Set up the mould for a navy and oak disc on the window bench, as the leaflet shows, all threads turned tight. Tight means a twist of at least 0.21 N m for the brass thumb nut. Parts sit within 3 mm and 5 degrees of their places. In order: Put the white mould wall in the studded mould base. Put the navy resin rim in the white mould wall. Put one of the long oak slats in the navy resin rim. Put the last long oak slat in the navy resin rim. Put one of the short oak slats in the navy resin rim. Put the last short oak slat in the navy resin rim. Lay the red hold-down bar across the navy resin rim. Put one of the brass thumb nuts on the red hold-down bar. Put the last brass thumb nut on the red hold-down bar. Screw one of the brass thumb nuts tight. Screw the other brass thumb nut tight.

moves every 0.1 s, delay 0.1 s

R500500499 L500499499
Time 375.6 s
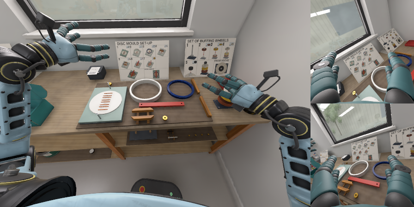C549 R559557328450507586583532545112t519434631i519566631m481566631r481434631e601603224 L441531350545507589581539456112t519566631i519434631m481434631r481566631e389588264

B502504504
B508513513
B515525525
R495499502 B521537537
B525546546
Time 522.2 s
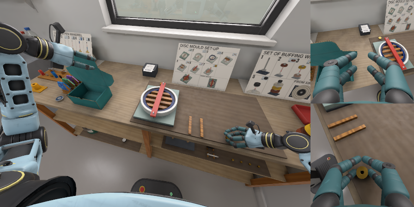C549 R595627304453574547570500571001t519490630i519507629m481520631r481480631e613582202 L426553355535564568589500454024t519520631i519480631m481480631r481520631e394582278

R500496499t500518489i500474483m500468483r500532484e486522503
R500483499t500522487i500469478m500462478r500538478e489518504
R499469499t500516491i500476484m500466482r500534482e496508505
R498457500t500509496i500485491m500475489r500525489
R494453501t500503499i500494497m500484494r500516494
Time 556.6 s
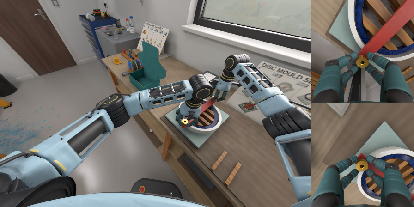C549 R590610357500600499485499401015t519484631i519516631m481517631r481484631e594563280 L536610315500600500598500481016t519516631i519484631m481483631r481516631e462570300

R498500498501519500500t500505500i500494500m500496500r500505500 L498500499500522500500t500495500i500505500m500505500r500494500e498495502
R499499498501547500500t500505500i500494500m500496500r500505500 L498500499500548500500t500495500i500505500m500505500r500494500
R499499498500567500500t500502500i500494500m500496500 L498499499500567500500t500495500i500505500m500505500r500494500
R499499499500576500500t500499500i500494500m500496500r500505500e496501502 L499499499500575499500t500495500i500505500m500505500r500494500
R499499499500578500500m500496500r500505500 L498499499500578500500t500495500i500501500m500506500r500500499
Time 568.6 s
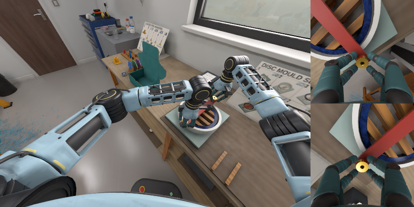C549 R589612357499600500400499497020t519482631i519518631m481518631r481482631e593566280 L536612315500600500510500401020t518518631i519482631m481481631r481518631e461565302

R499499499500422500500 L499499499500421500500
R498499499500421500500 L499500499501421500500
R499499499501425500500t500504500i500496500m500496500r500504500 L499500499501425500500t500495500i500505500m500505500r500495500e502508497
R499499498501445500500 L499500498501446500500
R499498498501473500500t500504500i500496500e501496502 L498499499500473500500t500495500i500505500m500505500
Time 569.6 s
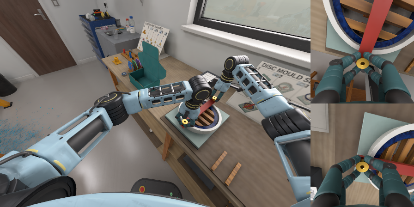C549 R590611357500600500428500431005t519490631i519511631m481512631r481488631e594564280 L536611315500600500575500434003t519509631i519490631m481490631r481511631e461568301

R499500498500578500500t499501500i500499500m500499500r500501500 L498499499500579500500t500499499i500502499m500502499r500498499
R499499499500579500500t499503498i500494497m500493497r500506497 L498500499500579500500t500496497i500508496m500508496r500493497
R499499499500579500500t500508496i500487494m500486494r500515494e496502502 L499500499500579500500t499492495i500514493m500513493r500486494
R498499498500579500500t500511495i500484493m500483492r500517493 L498500499499579500500t499490495i500517491m500517491r500483492
R499499498500579500500m500486494r500514494 L498499499499579500500e499490502
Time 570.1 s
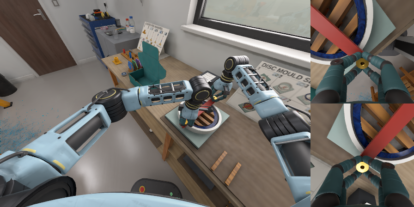C549 R589612357500600500406500534000t519493630i519507630m481508630r481493629e593566280 L536612315500600500473500404000t519506630i519492631m481494630r481508630e461564302

R499499498500579500500m500487494r500512494 L498499499499579500500m500513493
R499499498500579500500r500512494 L498499499500579500500
R499499498500578500500 L498499499500579500500
R499499498500578500500 L498499499500579500500
R499499498500579500500 L498499499500578500500e499493501
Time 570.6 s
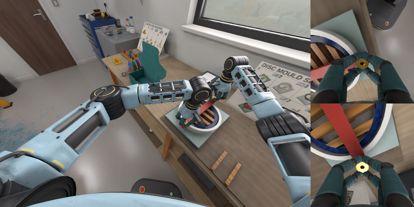C549 R589612357500600500489500599000t519494630i519506630m481507630r481494629e591568280 L536612315500600500402500482000t519505630i519493631m481495630r481507630e460561303

R499499498500579500500 L498499499500578500500
R499499498500579499500 L498499499500579500500
R499499498500579499500e495503503 L498499499500579500500
R499499498500579499500 L498499499500579500500e501493501
R499499498500579500500 L498499499500579500500
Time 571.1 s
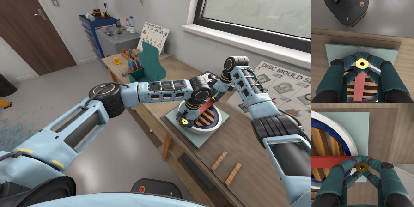C549 R589612357500600500585500553000t519494630i519506630m481507630r481494629e589571281 L536612315500600500441500580000t519505630i519493631m481495630r481507630e460559303

R499499498500579500500 L498499499500579500500
R499499498500579500500 L498499499500579500500
R499499498500579499500 L498499499501578500500
R498499499500578499500 L498499499501578500500e500496500
R498499499500578499500 L498499499500579500500
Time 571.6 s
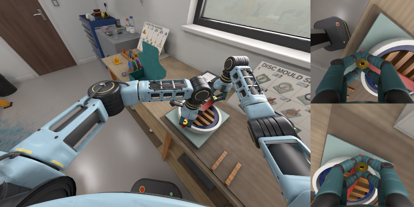C549 R589612357500600500585500447000t519494630i519506630m481505629r481495629e587573281 L536612315500600500546500589000t519505630i519493631m481495630r481507630e460557304

R499499499500575500500 L498499499500575500500i500515493m500512494
R499499498500555500500t499504498i500493496m500494497r500506497 L498499499500555500500t499497498i500509495m500506496r500492496
R499499499500531500500t499495500i500504499m500504500r500495500 L498499499500531499500t499506501i500498499m500496500r500503500
Rt499489501i500511501m500512502r500488502 Lt499512501i500490500m500488501r500510501
R499499499500504499500t499488501i500512501m500512501r500487502 L499498499500504500500t499513501i500488501m500487502r500511501
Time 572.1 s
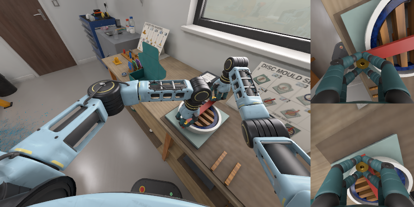C549 R589613357499600500520500402000t519492630i519507629m481507630r481494629e584575282 L536613315500600500596500528000t519507630i519492630m481494629r481508630e460557304

Rt500489501i500513502m500512501r500487502 Lt499512501i500488501m500487502r500511501
Rt500496500i500507501m500506500 Li500494501r500506501
Ri500502500m500502500r500497500 L499500499t500501500i500499500m500498500r500501500
Rt500502500i500499500m500499500r500501500 Lt500498500
R498498498500486500500 L498500499500487500500
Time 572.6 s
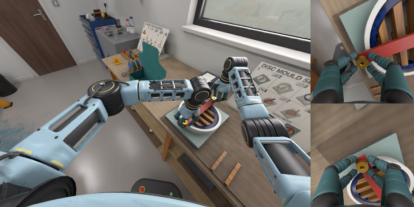C549 R590613357500600500518500402023t518481631i519519631m481519631r481480631e583575282 L536612315500600500597500526023t518520631i519481631m481481631r481519631e460557304

R498498498500463500500 L499499499500463500500m500501500e500499500
R499498498500441500500 L499499499500441500500
R499499499500428500500e510492500 L499499499501428500500
R499499499500423500500 L499499500501423500500
R499499498500422500500 L499499499500421500500
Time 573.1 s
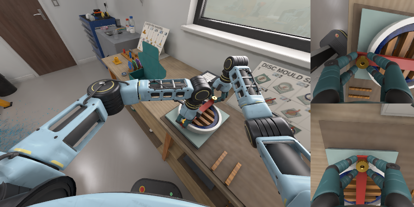C549 R589612357501600500574499432020t518482631i519518631m481518631r481482631e585574282 L536612315500600500562500578020t518518631i519482631m481482631r481518631e460556304

R499499498500421501500 L499500499500421500500e501503499
R500499498500421501500 L499500499500421500500
R499499499500421501500 L499500499500421500500
R499499499500422500500 L499499499500421500500
R499499499500422500500 L498499499500421500500e499505499
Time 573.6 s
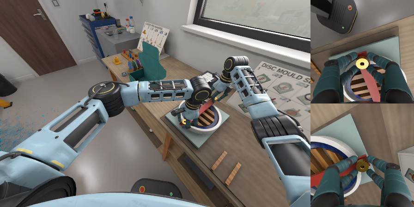C549 R589612357500600500593500537020t518482631i519518631m481518631r481482631e589571281 L536612315500600500456500590020t518518631i519482631m481482631r481518631e460558304

R499499498500421500500 L498499499500422500500
R499499498500421500500 L499499499500422500500
R499499498500421500500 L499500499500422500500e501505499
R499499499500421500500 L499500499500421500500
R499499499500421500500 L499500499500421500500
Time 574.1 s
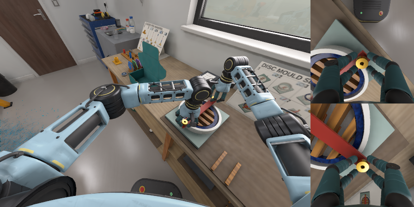C549 R589612357500600500508500600020t518482631i519518631m481518631r481482631e591569280 L536612315500600500400500500020t518518631i519482631m481482631r481518631e460560303

R499499499500422500500 L499499499500421500500
R499499498500422500500 L499499499501421500500e501507498
R499499498500422500500 L499499499501421500500
R499499499500421500500 L499499499501422500500e500506498
R499499499500421500500 L498500499500422500500
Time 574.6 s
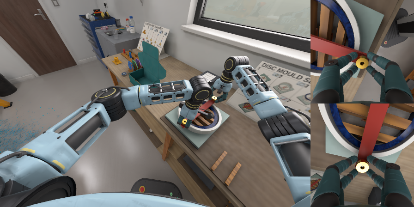C549 R589612357500600500414500551020t518482631i519518631m481518631r481482631e593567280 L536612315500600500456500410020t518518631i519482631m481482631r481518631e461563303

R499498499500421500500 L498500499500422499500
R499498498500421500500 L499500499500421499500e501507498
R499499498500421499500 L499499499501421500500
R499499499500421499500 L499499499500421500500
R498499499500421500500e500492502 L499500499500421500500
